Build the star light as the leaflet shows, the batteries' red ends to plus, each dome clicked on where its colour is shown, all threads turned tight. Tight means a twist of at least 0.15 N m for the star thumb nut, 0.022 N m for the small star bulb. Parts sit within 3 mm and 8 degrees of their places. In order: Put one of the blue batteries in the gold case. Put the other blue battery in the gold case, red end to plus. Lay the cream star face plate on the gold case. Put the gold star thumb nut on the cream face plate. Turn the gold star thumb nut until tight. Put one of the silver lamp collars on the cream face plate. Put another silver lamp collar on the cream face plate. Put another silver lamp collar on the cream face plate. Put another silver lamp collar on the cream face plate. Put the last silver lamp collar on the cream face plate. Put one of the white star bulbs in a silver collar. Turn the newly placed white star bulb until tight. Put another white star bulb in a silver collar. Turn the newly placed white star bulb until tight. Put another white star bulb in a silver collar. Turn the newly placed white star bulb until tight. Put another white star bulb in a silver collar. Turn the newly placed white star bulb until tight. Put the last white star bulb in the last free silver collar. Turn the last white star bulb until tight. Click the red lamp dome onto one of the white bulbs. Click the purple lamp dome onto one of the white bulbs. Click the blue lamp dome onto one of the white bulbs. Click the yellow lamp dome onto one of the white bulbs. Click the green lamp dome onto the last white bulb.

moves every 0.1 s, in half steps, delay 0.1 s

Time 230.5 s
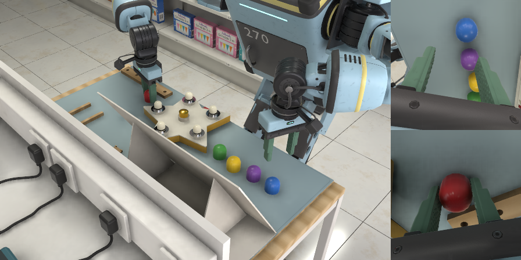C539 R456700542500600501448500585037e433615609 L545676446500600500407500463051e621618434

R500466498e503482503
R504440489e505466505
R507422476e506460492
R516428443e508458453
R523448415
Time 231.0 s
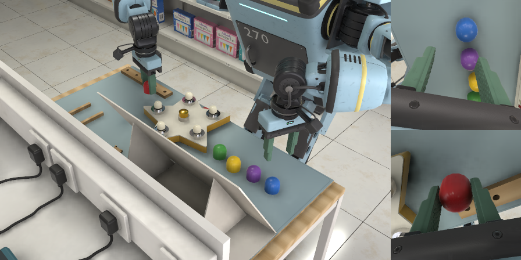C539 R457688540500600500448500585037e434609609 L545676446500600500407500463051e621618434

R529468395
R530484388
R532490388
R530490388
R529494395e539500403
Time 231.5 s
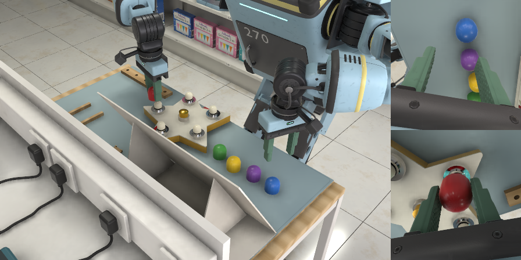C539 R465679510500600501448499585037e441604576 L545676446500600500407500463051e621618434

R525500406
R516508435
R508512465
R501510487
hold
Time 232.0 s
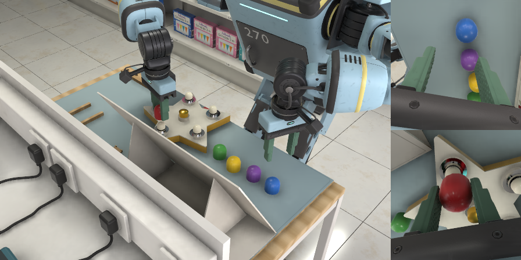C539 R469680492500600501448499585037e447606562 L545676446500600500407500463051e621618434

hold
R500500500
hold
R498510499
R495522497
R496536499
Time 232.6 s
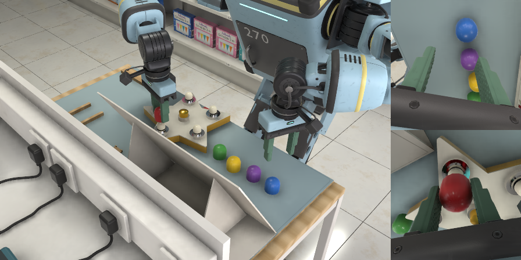C539 R469682491500600501448500585037e447608562 L545676446500600500407500463051e621618434

R498542500
R500536500
R500526500
R500520500
R500520500
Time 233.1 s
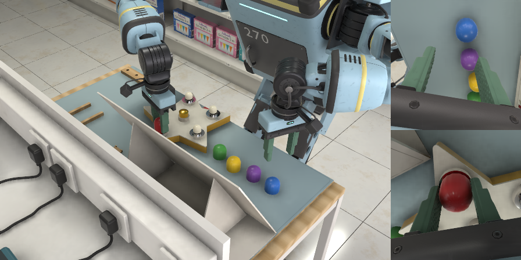C539 R468690491500600500448500585037e447612561 L545676446500600500407500463051e621618434

hold
hold
R500508500
R500500500
R500498500
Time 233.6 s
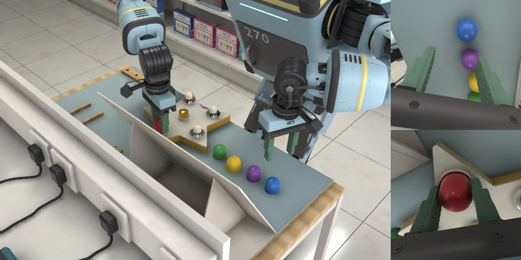C539 R468690491500600501448499585037e447612561 L545677446500600500407500463051e621618434

hold
hold
hold
R500500500500500500510 L489510505
L476524512
L455542521
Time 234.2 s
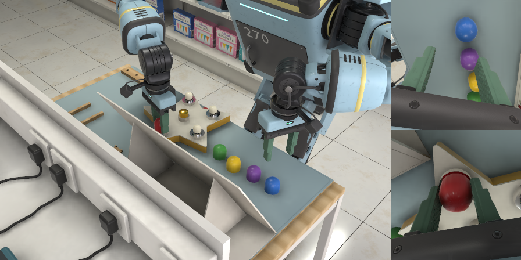C539 R468690491500600501448500585046e447612561 L544678447500600500407500463051e618619434

L442550526
L450544524
R500496500 L467530516
R500482500 L485514508
R499462502 L496504501
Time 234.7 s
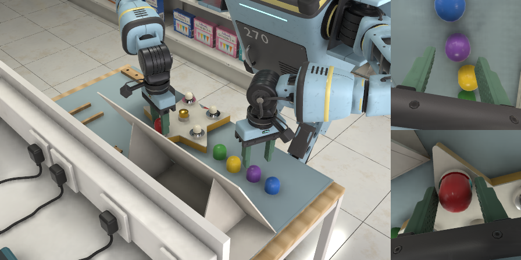C539 R468689491500600501448500585047e447611561 L532688452500600500407500463051e606623433

R494430512
R490408527e493444541 L500500500
R478424563
R463456599
R455486617
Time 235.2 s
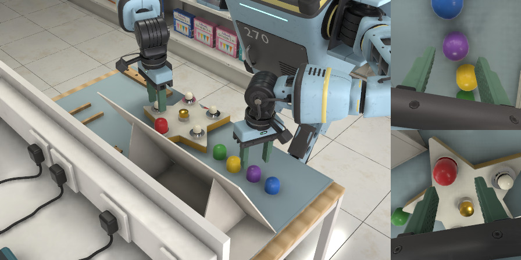C539 R466672498500600500448500585047e444601570 L532688452500600500407500463051e606623433

R452504622
R453512624
R454512621e483512629
R454514621e493516631
R453512624500500502500e504528631
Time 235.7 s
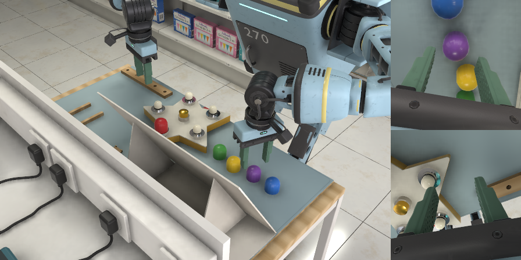C539 R454672530500600500448500585047e436602604 L532688452500600500407500463051e606623433

R453512624e513538637
R454512621e524548632
R455512617e535552623
R459510608
R470508581
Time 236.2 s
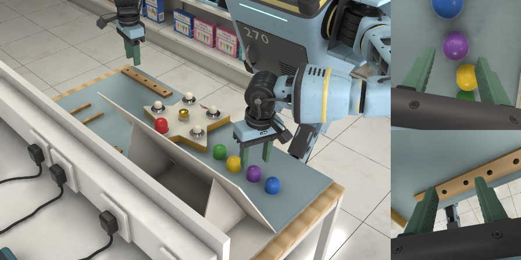C539 R442675563500600499448500585047e441613640 L532688452500600500407500463051e606623433

R479506550
R489502523
hold
hold
hold
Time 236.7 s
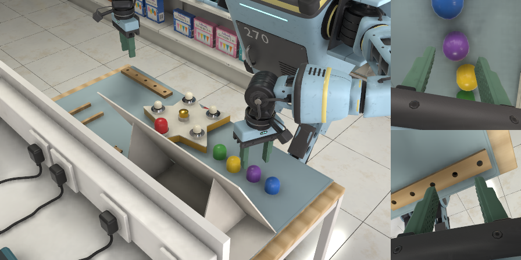C539 R438676575500600500448500585047e447620652 L532688452500600500407500463051e606623433

R500502500 L500512500
L502526500
L502540500
L500548500e494514499
L500540500
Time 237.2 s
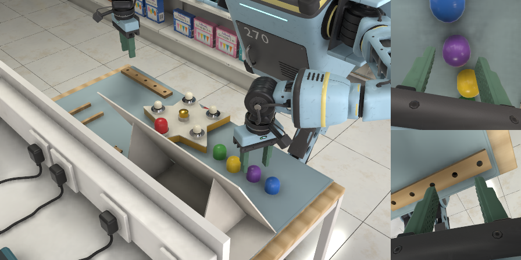C539 R438676575500600500448500585047e447620652 L532695452500600500407500463051e605626432

L500526500
L500512500
hold
hold
L500500500500500500473
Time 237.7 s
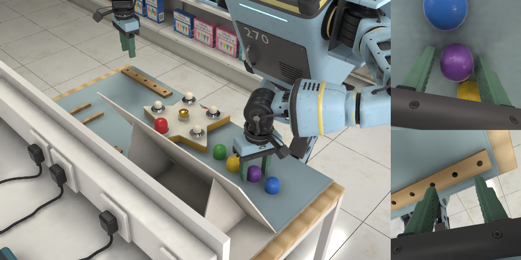C539 R438676575500600500448500585047e447620652 L532699452500600500407500463051e605627432

hold
hold
hold
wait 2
L500482500500502500500
L496460501500508500500
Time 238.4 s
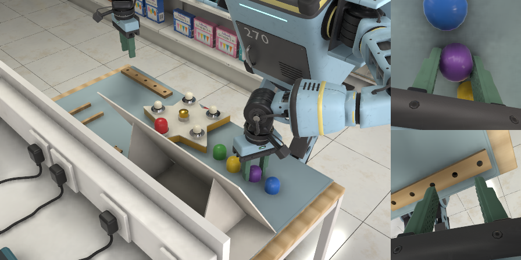C539 R438676575500600500448500585047e447620652 L532699452500600500407500463037e605627432

L485430514500522500500
L468414532500538500500
L441430557498548500500e430462506
L420460578500550498500e394470514
L408482589500550498500
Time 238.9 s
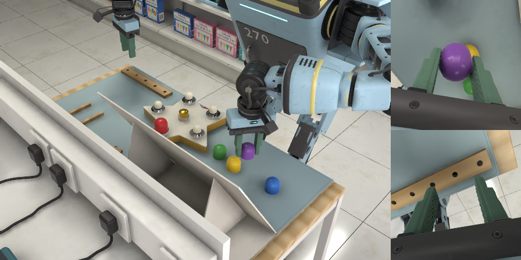C539 R438676575500600500448500585047e447620652 L526683458499600500401499488037e598620433

L406490592500550500500
L409496593500552502500
L407492593500552502500e385496551
L407494593500550502500e389494561
L406492592500550502500e396502567
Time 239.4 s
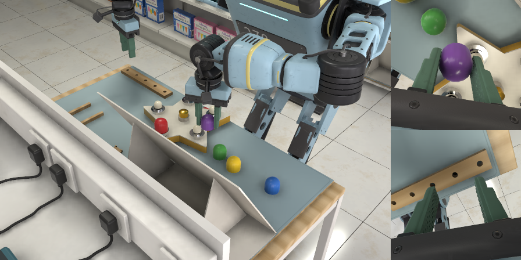C539 R438676575500600500448500585047e447620652 L498679485500600500408501540037e559618446

L406492592500550502500e399502579
L408494589500550500500e409506585
L412496588500550502500e415506592
L420502580500544502500e430510588
L441508557500534502500e450510569
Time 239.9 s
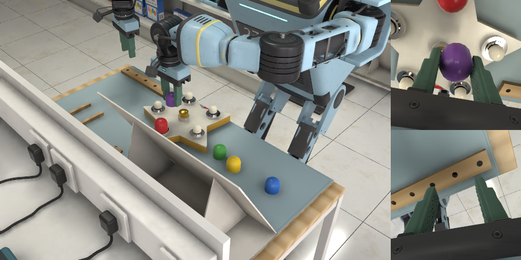C539 R438676575500600500448500585047e447620652 L476678507501600500433500574037e539619465

L466516530500522502500
L486512509
hold
hold
hold
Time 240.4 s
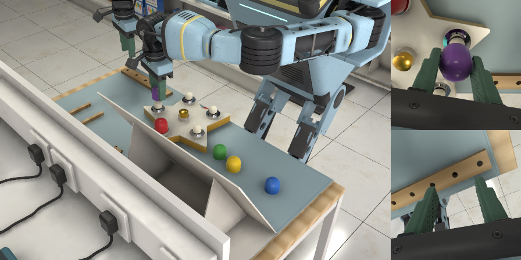C539 R438676575500600500448500585047e447620652 L467680516500600501447499585037e532621475

L496510499
L493522497
L496538499
L498544500
L500538500
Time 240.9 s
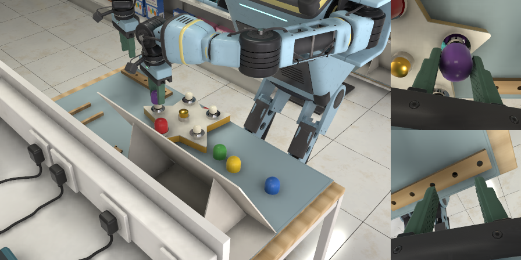C539 R438676575500600500448500585047e447620652 L466684516500600501447499585037e532624476

L500528500
L500520500
L500520500
L500522500
L500518500
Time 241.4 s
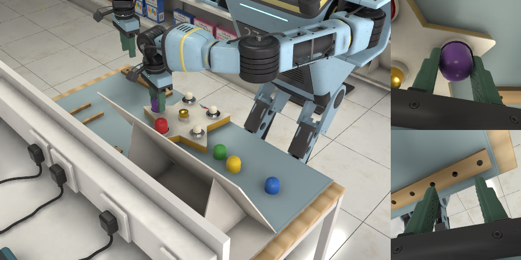C539 R438676575500600500448500585047e447620652 L466690516499600500447499585037e532627476

L500510500
L500500500
hold
L500498500
hold
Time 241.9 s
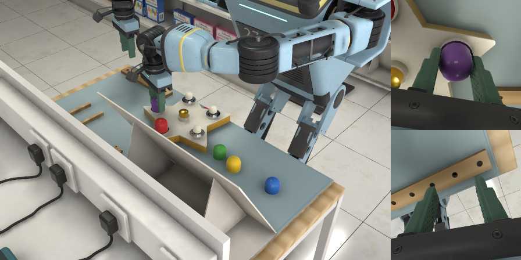C539 R438676575500600500448500585047e447620652 L466690516500600500447499585037e531627476

hold
hold
L500500500500502500510
hold
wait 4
L500482500
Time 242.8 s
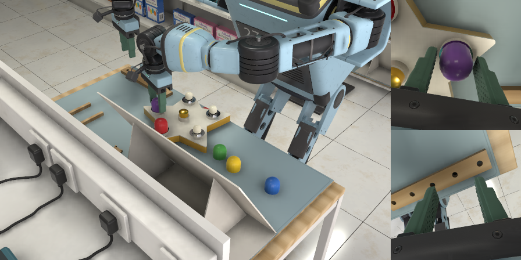C539 R438676575500600500448500585047e447620652 L466690516500600500448499585047e532627476

L501458498e501470498
L512426489500504500500e509452486
L525410476498510500500e522444470
L553434447500512500500
L578472422500510498503
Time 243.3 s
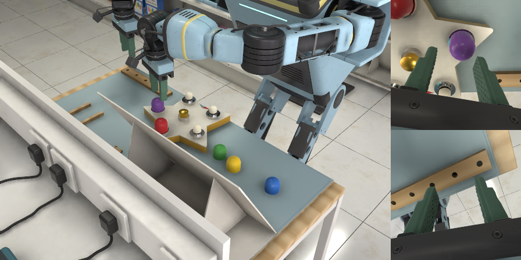C539 R438676575500600500448500585047e447620652 L469676513499600500451500587047e534618472

L591504407500510498500
L593518407500512500500e592506409
L596526408501512498500e603506414
L596526408501510498500
L595526406500510498500
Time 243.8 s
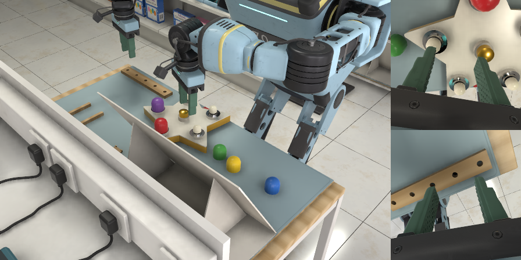C539 R438676575500600500448500585047e447620652 L495676488499600500461500592050e562618445

L597528406500512498500
L596526408500512498500e615510457
L596526408500510498500e619508466
L594524408500510500500e620512476
L596526408500512500500e620514487
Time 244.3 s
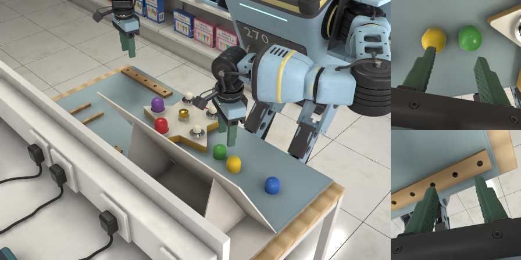C539 R438676575500600500448500585047e447620652 L520683463500600500471500596050e594622433

L592522411500512498500
L586522419500510498500
L564518440
L540510462498504500500
L516504482
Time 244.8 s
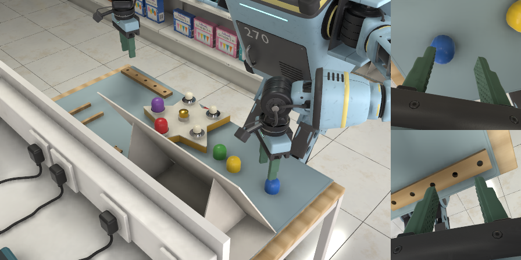C539 R438676575500600500448500585047e447620652 L540688444499600501479499598050e616625433

hold
L500500500
L500500500
L500502500
L500510498
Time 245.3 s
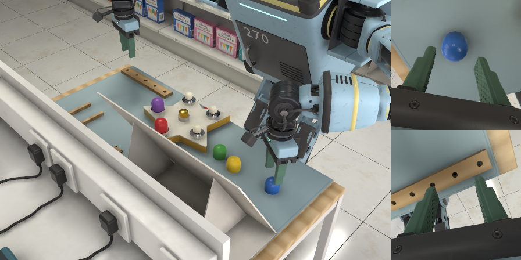C539 R438676575500600500448500585047e447620652 L543688441499600500480500598050e619625434

L501524498
L501540498
L500546498
L500540500
L500526500e494502499
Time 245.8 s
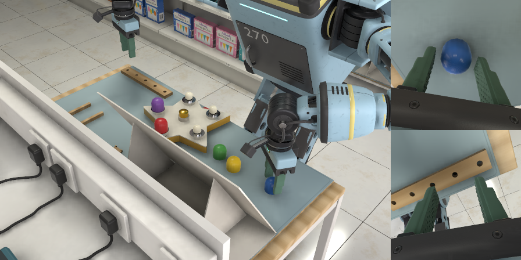C539 R438676575500600500448500585047e447620652 L543697441499600500480500598050e618628434

L500512500
L498502500500500500500
L500500500
hold
L500500500500500500474
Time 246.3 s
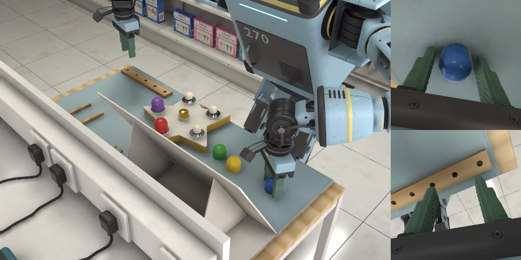C539 R438676575500600500448500585047e447620652 L543699441500600500480500598050e617629433

hold
hold
hold
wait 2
L500484500
L497466505500502500500
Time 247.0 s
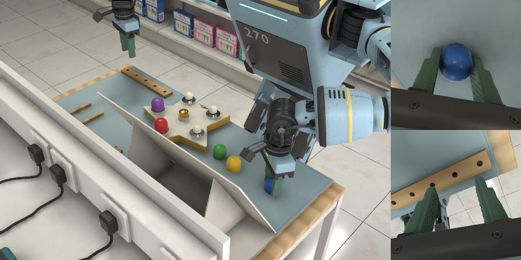C539 R438676575500600500448500585047e447620652 L543699441500600500480500598037e617628433

L481452531500510500500
L461450562500516500500
L444458587500520500500
L437472599502522500500e413484496
L436480603502524500500e400484503
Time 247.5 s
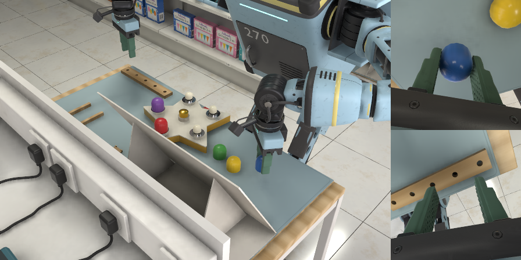C539 R438676575500600500448500585047e447620652 L534688456499600500492500600037e604624432

L436480603500524500500e394486510
L436478603500522500500e393488517
L436482605500522500500e389490526
L436480603500522500500e389490536
L436478603500522502500e395490543
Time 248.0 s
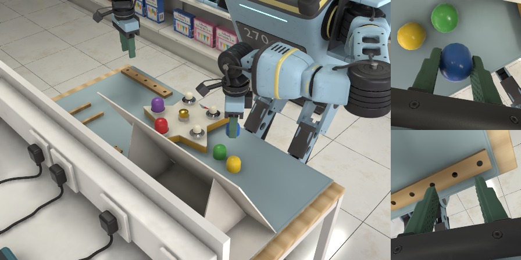C539 R438676575500600500448500585047e447621652 L518683481500600500512500599037e580621436

L436480603502522501500e397488553
L436480603502524500500
L436480603500524500500
L438482603500522502500
L441490598500522502500e421494576
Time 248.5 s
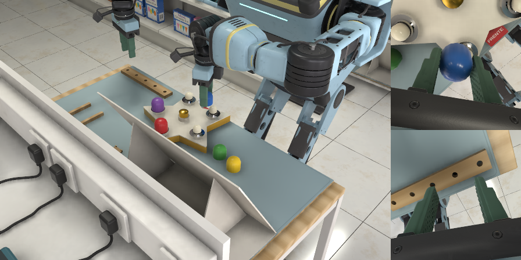C539 R438676575500600500448500585047e447620652 L499677511500600500535500594037e547618456

L447502588500520500500e431498575
L466518555500514500500
L485526524500508502500
L495520505
hold
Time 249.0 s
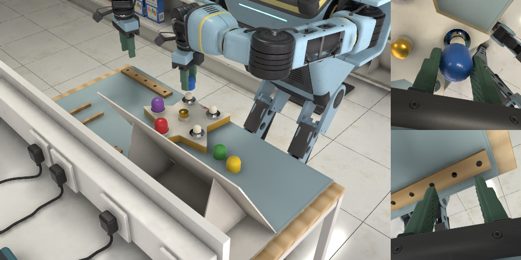C539 R438676575500600500448500585047e447620652 L490680527500600500547500588037e537620467

hold
hold
L501512498
L502524500
L502536500
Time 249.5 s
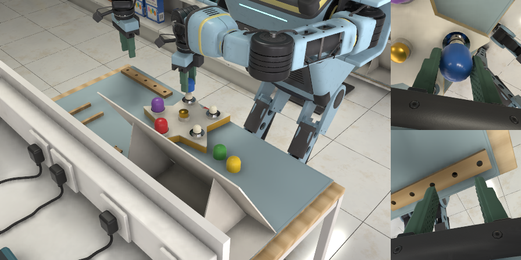C539 R438676575500600500448500585047e447620652 L490682527500600500547500588037e537622467

L500542500
L500538500
L500528500
L500520500
L500522500
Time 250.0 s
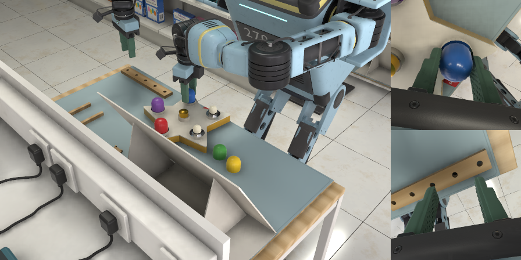C539 R438676575500600500448500585047e447620652 L490690527500600500547500588037e537626467

hold
hold
L500510500
L500502500
L500500500
hold
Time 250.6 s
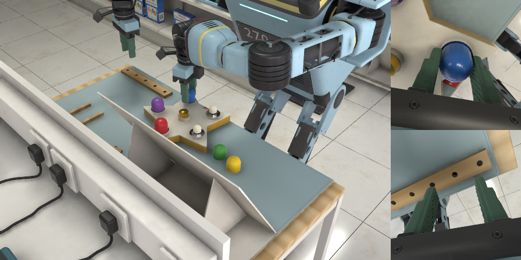C539 R438676575500600500448500585047e447620652 L490690527500600500547500588037e537626467

hold
L500500500500502500510
hold
L500500498500500500500
hold
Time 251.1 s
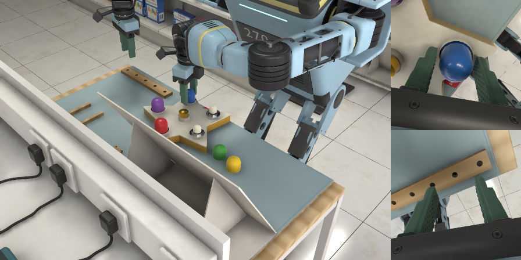C539 R438676575500600500448500585047e447620652 L490690527500600500548500588047e537626467

hold
hold
L500482502e500484500
L502460500500496500500e503472497
L506430488500492500500e510458489
R500500500 L514412472500488500503e520452479
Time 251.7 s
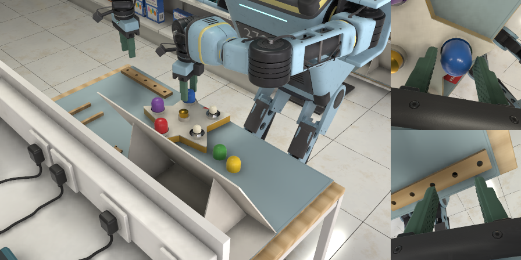C539 R438676575500600500448500585047e447620652 L490684527500600500546500589047e538621466

L529436438500486500500e547466448
L543476404500486500500e568488429
L551510385501486498500e584506419
L551528385501486498500e588514426
L552534387500486500500
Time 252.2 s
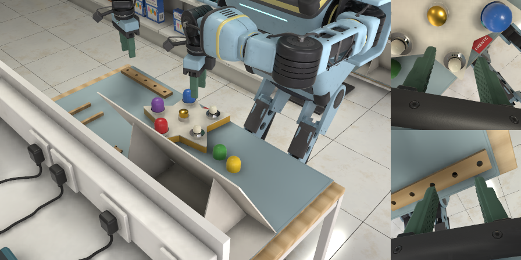C539 R438676575500600500448500585047e447620652 L500675505500600500534500594050e556618449

L552534387498486500500
L553534385500484498500
L551534385500484498500
L550534390500486500500e593514468
L546530399498488500500e585508476
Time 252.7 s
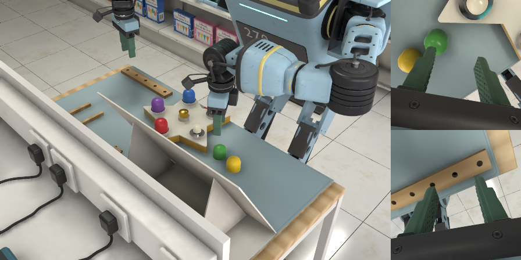C539 R438676575500600500448500585047e447620652 L514684475500600501521500598050e582624436

L534520424498490500500
L522512454500494498500
L510506479
hold
L500500500
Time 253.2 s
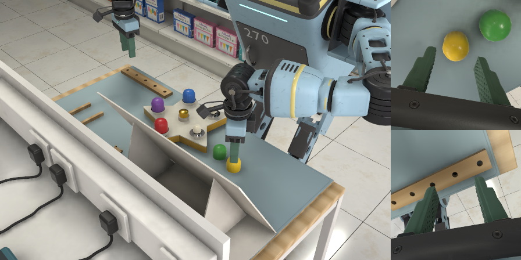C539 R438676575500600500448500585047e447621652 L520688460500600500515500599050e591625433

L500500500
L500502500
L500512500
L498524500
L498538500
L498546500
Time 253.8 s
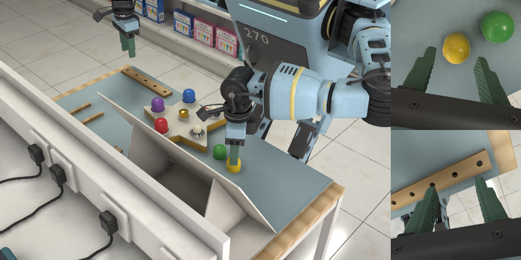C539 R438676575500600500448500585047e447621652 L520692460500600500515500599050e591628434

L500540500
L500526500
L500512502
L500504500
hold
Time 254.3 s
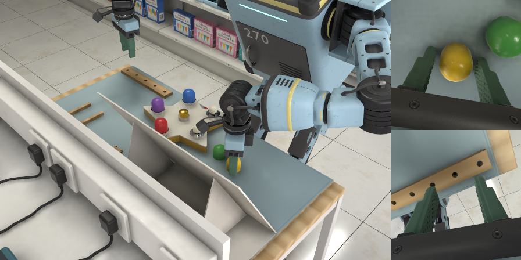C539 R438676575500600500448500585047e447621652 L520699460500600500515500599050e590631434

hold
L500500500500500500474
hold
hold
hold
hold
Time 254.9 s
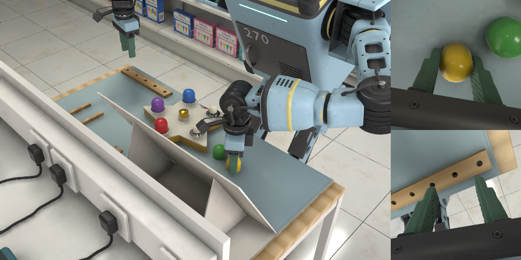C539 R438676575500600500448500585047e447621652 L520699460500600500515500599037e590631434

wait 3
L500484500500498500500
L499462502500492500500e498476500
L485436516500474502500e488464501
L467424536500456500500e463462507
L442438561500448500500e424472520
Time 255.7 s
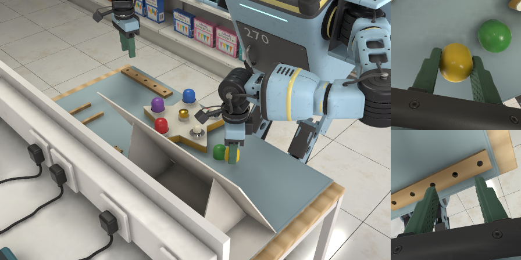C539 R438676575500600500448500585047e447621652 L517688464500600500496500600037e587625434

L422458578500444500500e400480531
L419478584502444500500e396488538
L424486579500450500500e403494543
L444490560500462502500e434492534
L465492537500476502500e458496524
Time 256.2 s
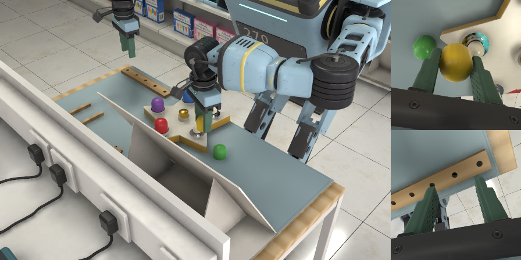C539 R438676576500600500448500585047e447620652 L497681484500600500452500588037e563621444

L485498516500488502500e484500510
L495500505
hold
hold
L500510502
L501522504
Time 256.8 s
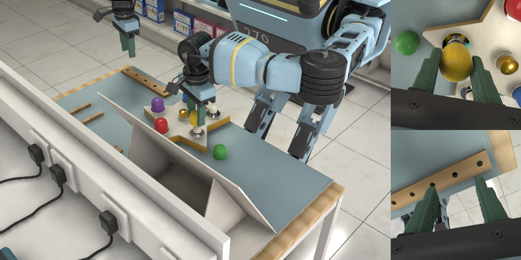C539 R438676575500600500448500585047e447620652 L495680486499600500447500585037e560621445

L500536502
L500542500
L500538500
L500528500
L500520500
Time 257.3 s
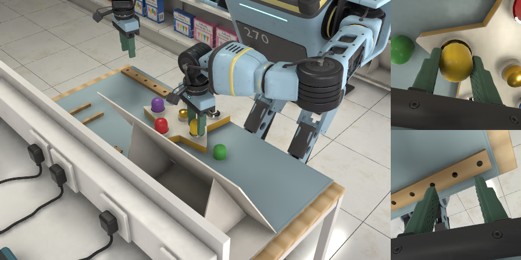C539 R438676575500600500448500585047e447620652 L496689486500600500448500585037e560626446

L500524500
L500526500
L502524500
L502510500
L502498500
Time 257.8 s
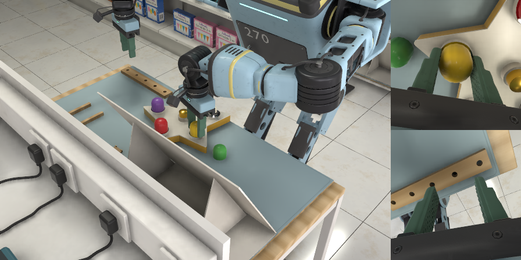C539 R438676576500600500448500585047e447620652 L495690486499600499447500585037e560627445

L502496500
hold
hold
hold
L500500500500500500510
